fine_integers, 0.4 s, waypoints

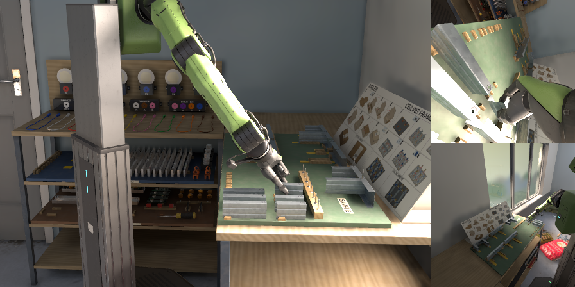R 150 -683 69, 35 -49 -80, 70 70 -12, 0, tips 16 41 124, 24 53 125, 6 51 126, -10 42 56. Base. Camera -792 -1576 579, 59 76 -28, 79 -61 0
15013,-68259,6874,9360,23813,-4716,0,1579,4092,12447,2371,5284,12450,598,5143,12556,-1021,4212,5628,0,0,0

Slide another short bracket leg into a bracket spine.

14931,-68375,7661,9311,23878,-4336,0,1824,6219,11559,2171,4419,12160,498,4062,12003,-1021,4347,5610,-2,0,1
